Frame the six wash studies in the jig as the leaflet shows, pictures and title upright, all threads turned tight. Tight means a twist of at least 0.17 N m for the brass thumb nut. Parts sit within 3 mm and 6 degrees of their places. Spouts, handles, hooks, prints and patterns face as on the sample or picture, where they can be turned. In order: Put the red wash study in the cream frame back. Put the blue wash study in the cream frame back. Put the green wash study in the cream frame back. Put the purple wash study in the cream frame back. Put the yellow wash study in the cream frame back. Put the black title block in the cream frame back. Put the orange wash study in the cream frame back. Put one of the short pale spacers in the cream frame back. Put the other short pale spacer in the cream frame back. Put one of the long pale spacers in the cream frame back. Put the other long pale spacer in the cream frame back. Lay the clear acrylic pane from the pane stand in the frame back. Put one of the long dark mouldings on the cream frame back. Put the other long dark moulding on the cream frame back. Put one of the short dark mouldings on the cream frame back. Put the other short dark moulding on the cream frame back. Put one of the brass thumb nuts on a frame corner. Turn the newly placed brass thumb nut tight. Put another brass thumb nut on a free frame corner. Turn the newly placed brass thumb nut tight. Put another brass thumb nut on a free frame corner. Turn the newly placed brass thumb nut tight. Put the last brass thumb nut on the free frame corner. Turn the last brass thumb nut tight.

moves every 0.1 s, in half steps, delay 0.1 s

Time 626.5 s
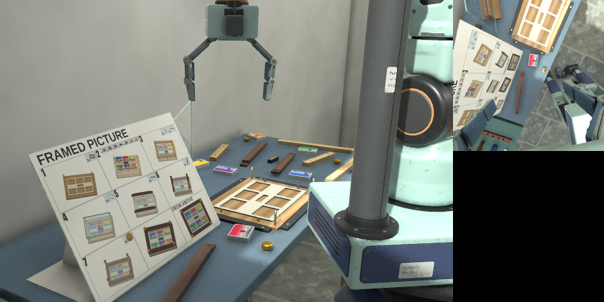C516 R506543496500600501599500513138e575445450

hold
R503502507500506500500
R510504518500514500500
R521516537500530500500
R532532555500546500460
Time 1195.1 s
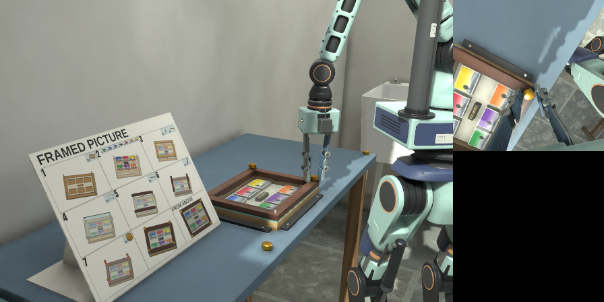C516 R565609576499600501597501525023e598458573

hold
hold
hold
hold
R500500500500500500510
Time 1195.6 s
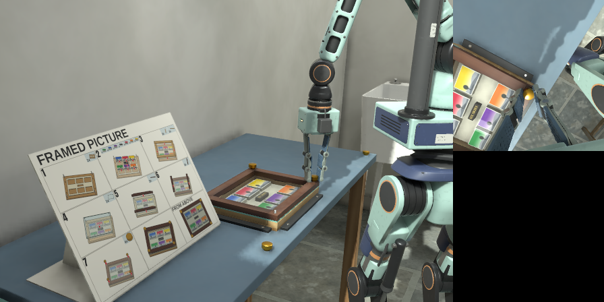C516 R565609576499600501597501525022e598458573

hold
hold
hold
R498502500500500500479
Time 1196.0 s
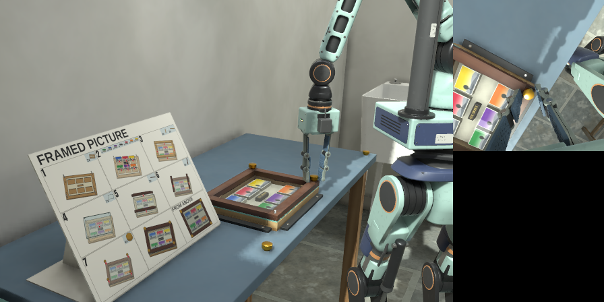C516 R565609576499600501597501525032e599458573

hold
hold
R500500500
hold
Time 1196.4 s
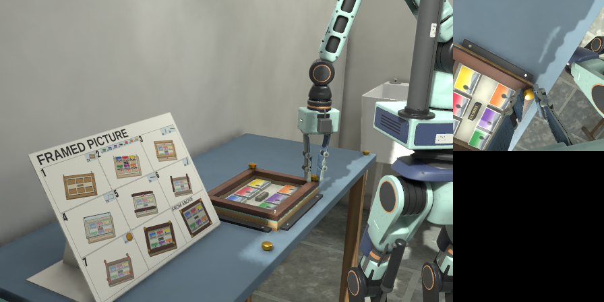C516 R565609576499600501597501525022e598458573

hold
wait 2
R500500500500500500510
hold
hold
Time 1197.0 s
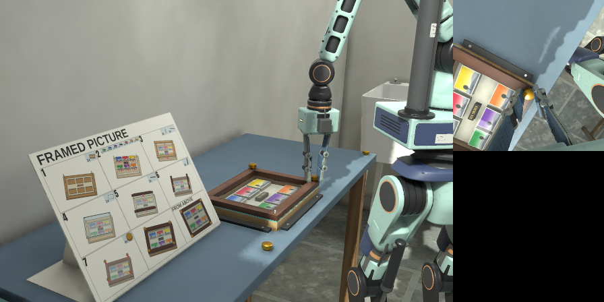C516 R565609576499600501597500525029e598458573

hold
R500502500500500500479
hold
hold
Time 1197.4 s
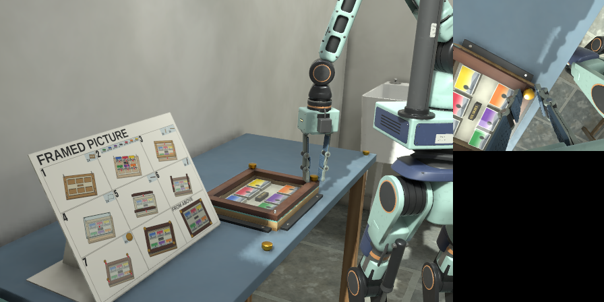C516 R565609576499600501597501525024e598458573

hold
hold
hold
hold
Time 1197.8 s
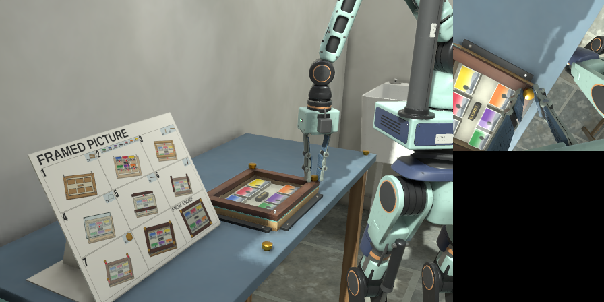C516 R565609576499600501597501525022e598458573

hold
R500500500500500500510
hold
hold
hold
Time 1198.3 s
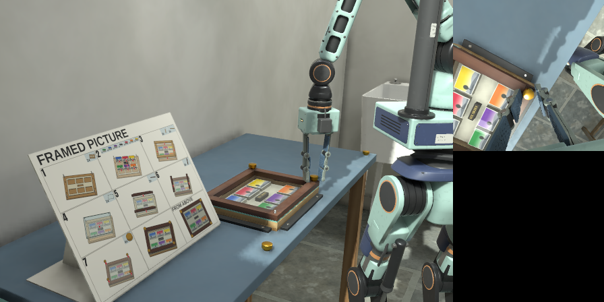C516 R565609576499600501597501525032e599458573

R500502500500500500479
hold
hold
hold
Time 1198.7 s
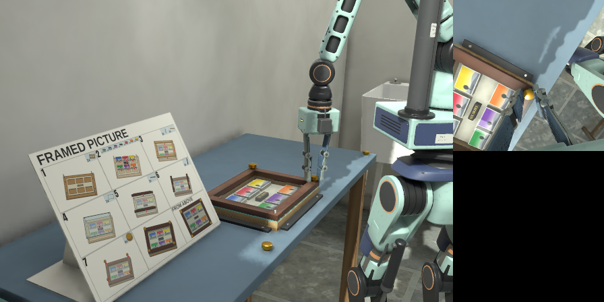C516 R565609576499600501597501525023e598458573

hold
hold
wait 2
R500500500500500500510
hold
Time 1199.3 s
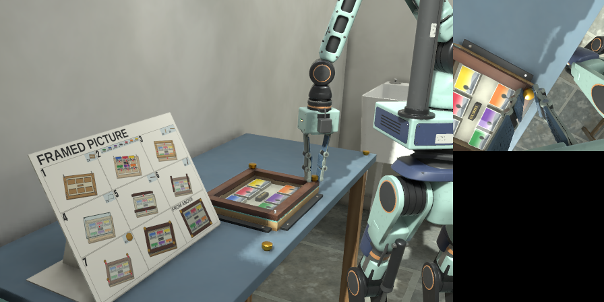C516 R565609576499600501597501525022e598458573

hold
R500502500
R500502500500500500479
hold
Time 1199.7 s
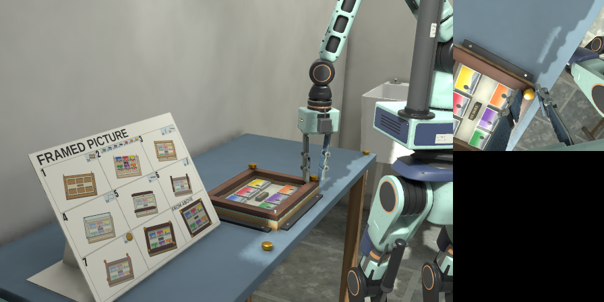C516 R565609576499600500597501525032e598458573

hold
hold
hold
hold
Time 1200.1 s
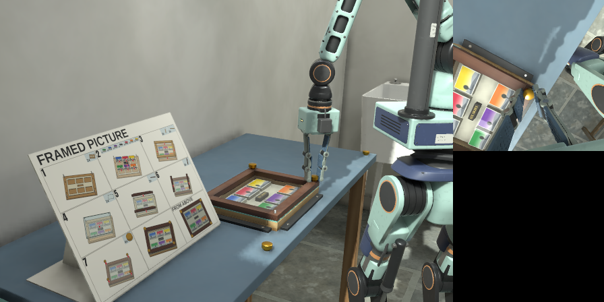C516 R565609576499600500597501525022e598458573

hold
hold
R500500500500500500510
hold
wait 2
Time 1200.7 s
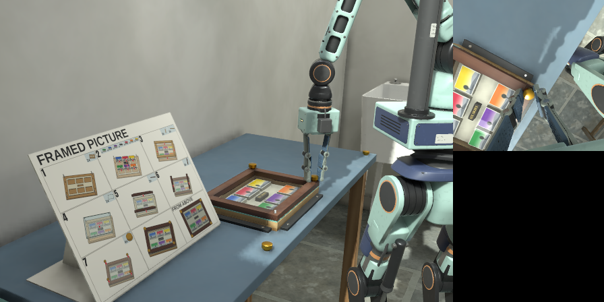C516 R565609576499600500597501525032e599458573

R500502500500500500479
hold
hold
hold
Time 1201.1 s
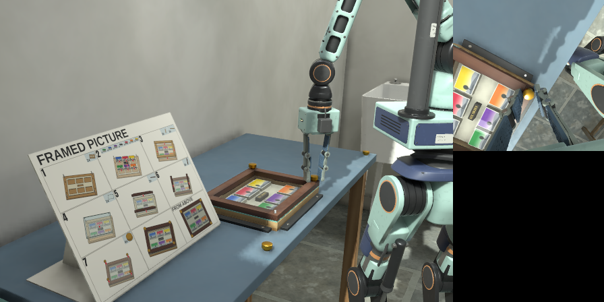C516 R565609576499600500597501525023e598458573

hold
hold
hold
hold
R500500500500500500510
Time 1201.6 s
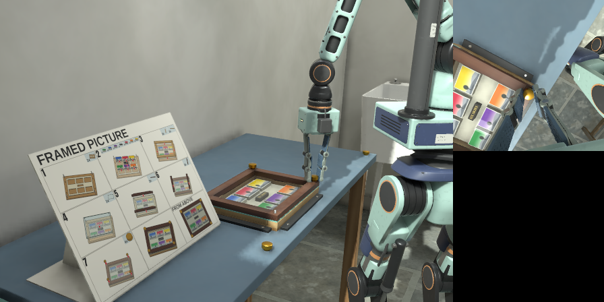C516 R565609576499600500597501525022e598458573

hold
hold
hold
R500502500500500500480
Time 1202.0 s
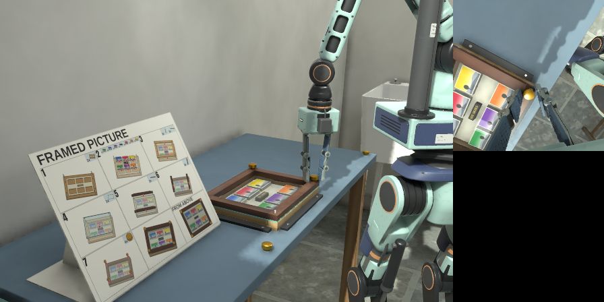C516 R565609576499600500597501525032e599458573

hold
hold
hold
hold
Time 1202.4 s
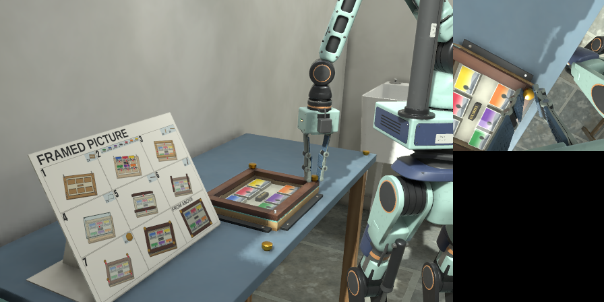C516 R565609576499600500597501525022e598458573

hold
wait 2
R500500500500500500510
hold
hold
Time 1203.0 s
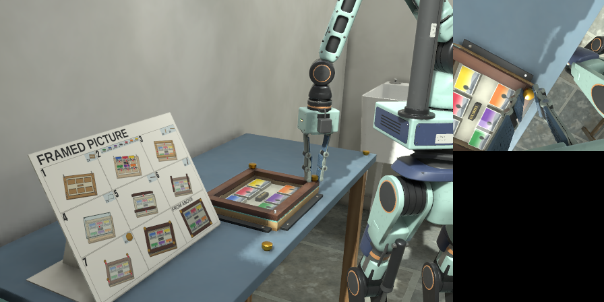C516 R565609576499600501597501525026e598458573

hold
R500502500500500500479
hold
hold
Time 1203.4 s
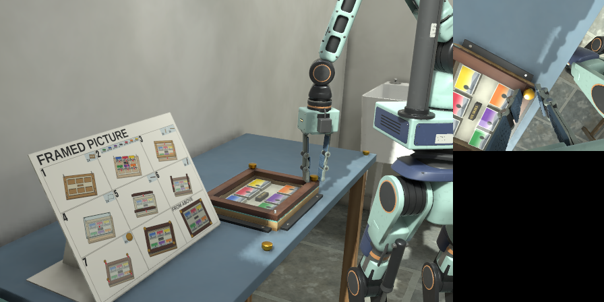C516 R565609576499600500597501525026e598458573

hold
hold
hold
hold
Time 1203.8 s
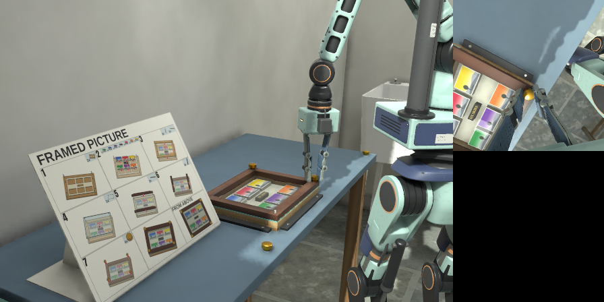C516 R565609576499600501597501525022e598458573

hold
R500500500500500500510
hold
hold
hold
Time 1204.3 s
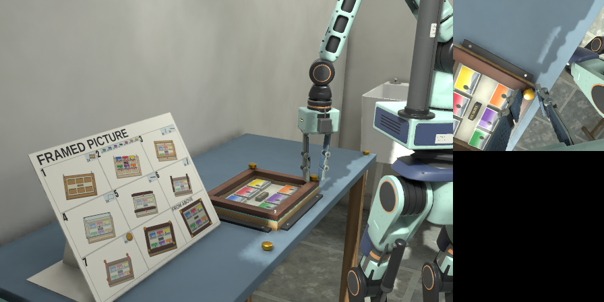C516 R565609576499600501597501525032e599458573

R500502500500500500479
hold
hold
hold
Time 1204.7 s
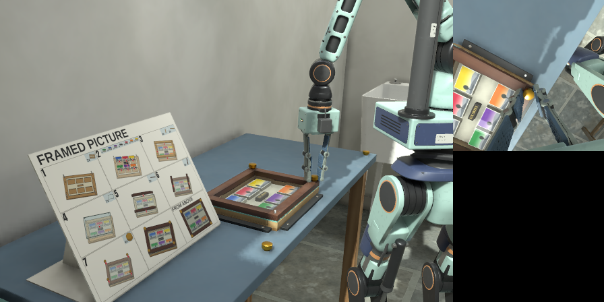C516 R565609576499600501597501525023e598458573

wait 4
R500500500500500500510
hold
hold
hold
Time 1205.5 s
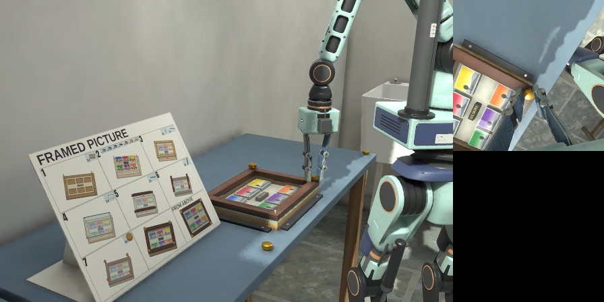C516 R565609576499600500597501525022e598458573

hold
hold
R500502500
hold
R500502500500500500479
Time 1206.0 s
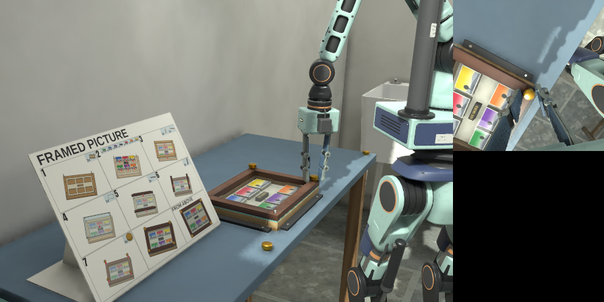C516 R565609576499600500597501525032e598458573

hold
hold
hold
hold
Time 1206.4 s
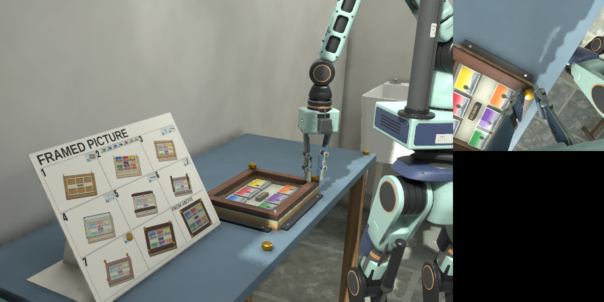C516 R565609576499600500597501525022e598458573

hold
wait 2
R500500500500500500510
hold
hold
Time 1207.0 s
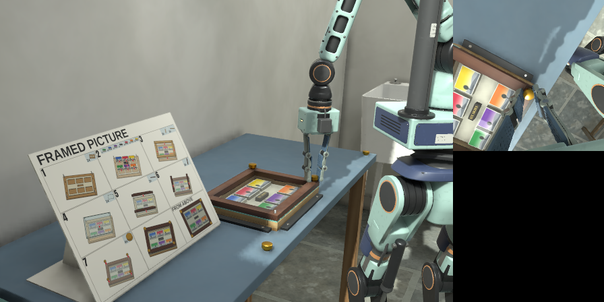C516 R565609576499600500597501525028e598458573

hold
R500502500500500500479
hold
hold
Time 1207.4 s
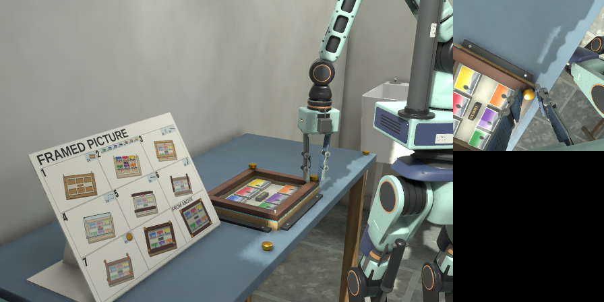C516 R565609576499600500597501525023e598458573

hold
hold
hold
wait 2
R500500500500500500510
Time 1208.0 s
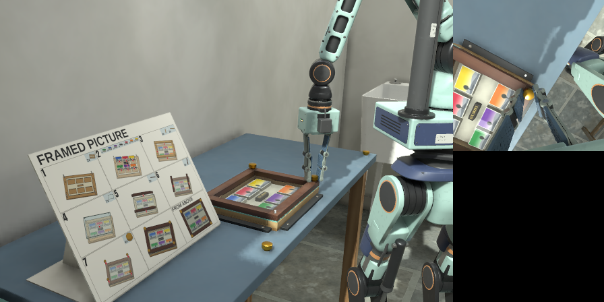C516 R565609576499600500597501525022e598458573

hold
hold
hold
R500502500500500500479
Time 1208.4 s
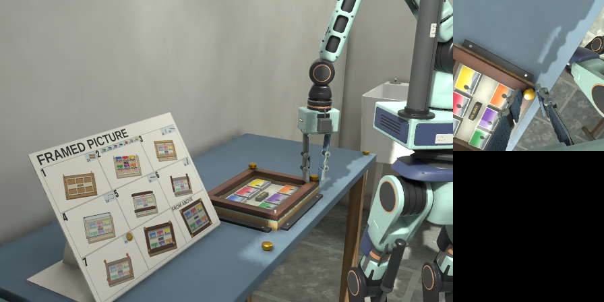C516 R565609576499600500597501525032e599458573

hold
hold
hold
hold
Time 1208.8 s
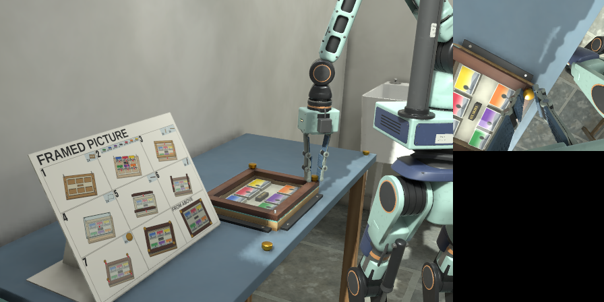C516 R565609576499600500597501525022e598458573

hold
hold
hold
R500500500500500500510
hold
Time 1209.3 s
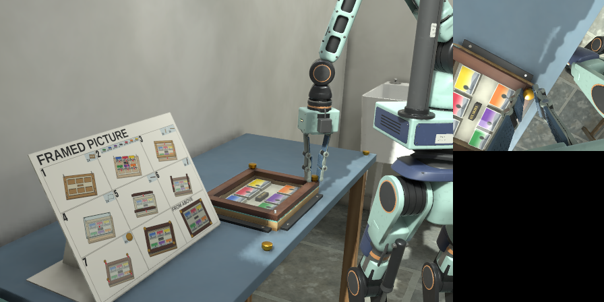C516 R565609576499600500597501525023e598458573

hold
hold
R500502500500500500480
hold
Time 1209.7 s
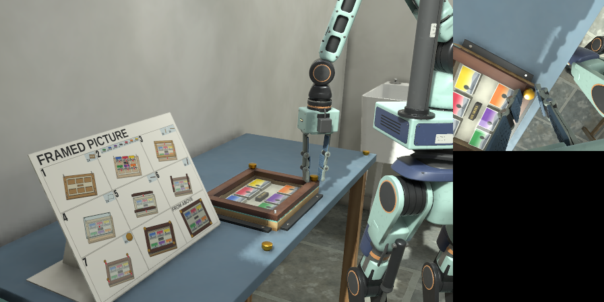C516 R565609576499600500597501525032e598458573

hold
hold
hold
hold
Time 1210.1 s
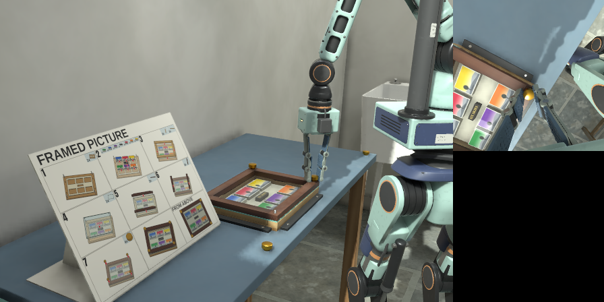C516 R565609576499600500597501525022e598458573

hold
hold
R500500500500500500510
hold
hold
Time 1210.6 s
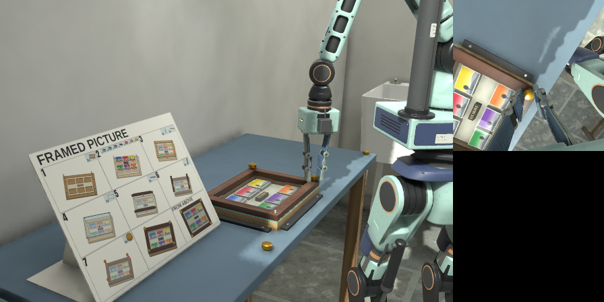C516 R564609576499600500597501525030e598458573

hold
R500502500500500500479
hold
hold
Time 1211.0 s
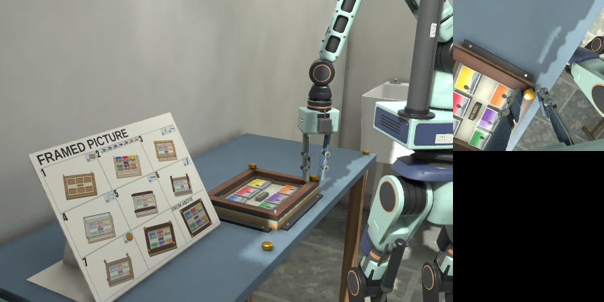C516 R565609576499600500597501525024e598458573

hold
hold
hold
hold
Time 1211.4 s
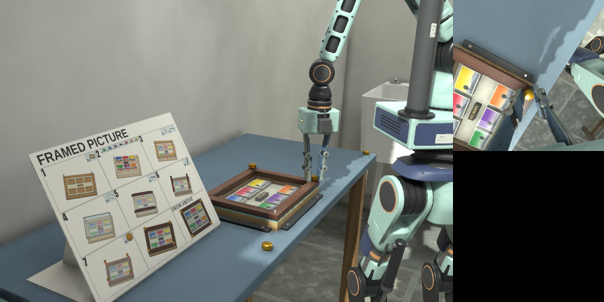C516 R565609576499600500597501525022e598458573

hold
R500500500500500500510
hold
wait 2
R500502500500500500479
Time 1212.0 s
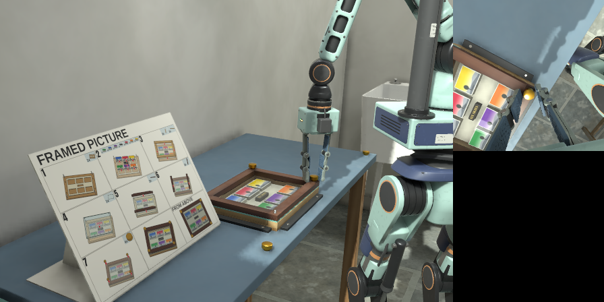C516 R564609576499600500597501525032e598458573

hold
hold
hold
hold
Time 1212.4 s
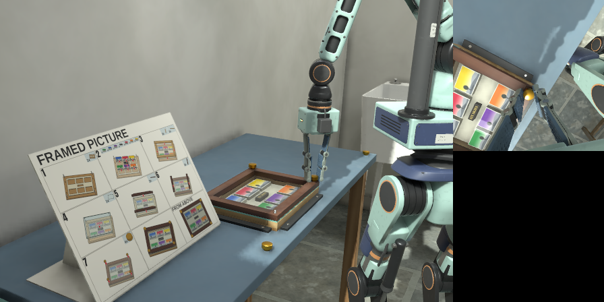C516 R565609576499600500597501525022e598458573

hold
hold
hold
R500500500500500500510
hold
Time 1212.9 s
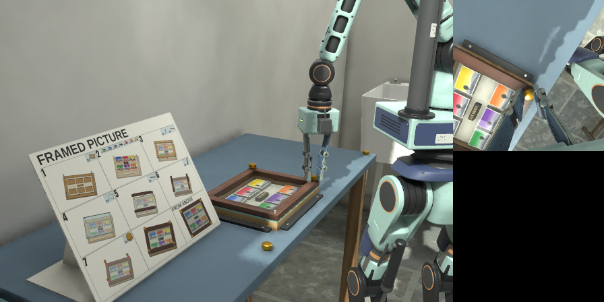C516 R565609576499600500597501525024e598458573

hold
hold
R500502500500500500480
hold
hold
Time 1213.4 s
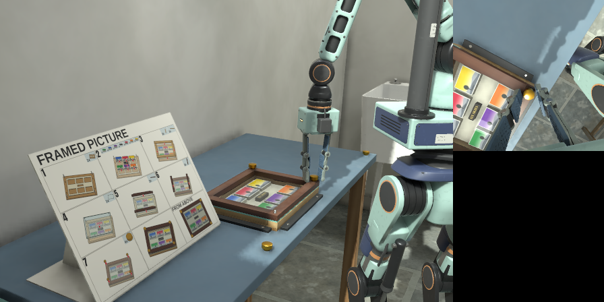C516 R565609576499600500597501525030e598458573

hold
hold
hold
hold
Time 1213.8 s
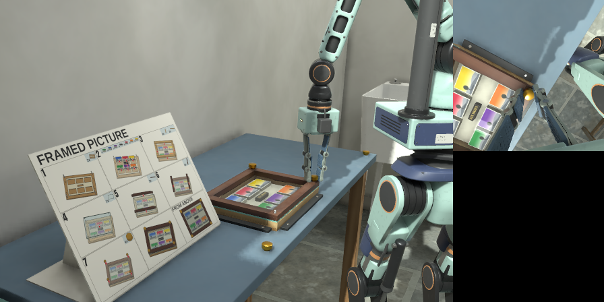C516 R565609576499600501597501525022e598458573

hold
R500500500500500500510
hold
hold
hold
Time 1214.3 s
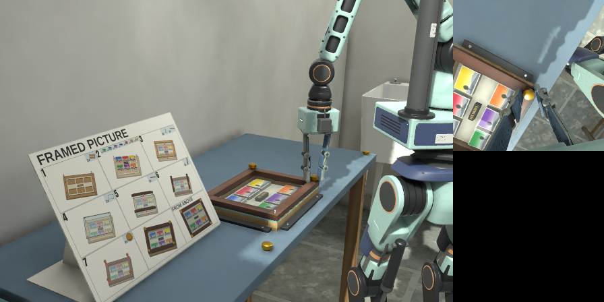C516 R565609576499600501597501525032e598458573

R500502500500500500479
hold
hold
hold
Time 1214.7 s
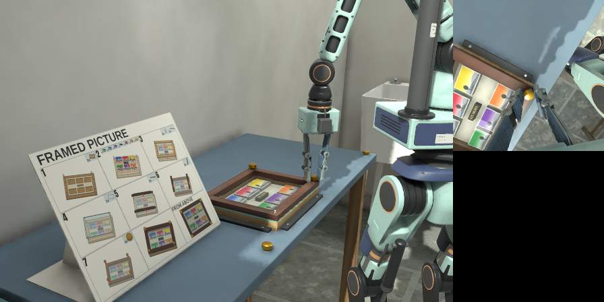C516 R565609576499600501597501525023e598458573

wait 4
R500500498500500500510
hold
hold
hold
